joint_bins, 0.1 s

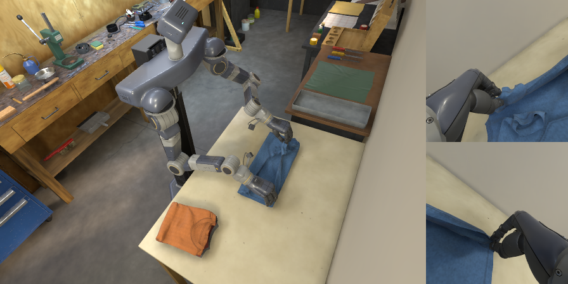R joints 19 8 -24 102 -4 -49 8, 561 -178 841, 40 0 -92, 92 0 40, 0, tips 16 35 125, 21 50 126, 9 51 126, -13 47 122, -28 50 110. L joints 54 44 -101 115 -9 -71 66, 509 119 880, 40 0 -92, -92 -1 -40, 0, tips 15 -39 125, 22 -53 126, 2 -48 126, -13 -47 121, -27 -49 109. Torso joints 549. Base. Camera 715 -729 1859, -41 53 -75, 85 51 -10

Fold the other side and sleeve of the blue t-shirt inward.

129 124 128 129 127 134 127 0 128 128 128 128 128 128 128 128 128 128 128 128 128 128 128 136 125 117 129 117 132 133 0 128 128 128 128 128 128 128 128 128 128 128 128 128 128 128 128 128 128 128
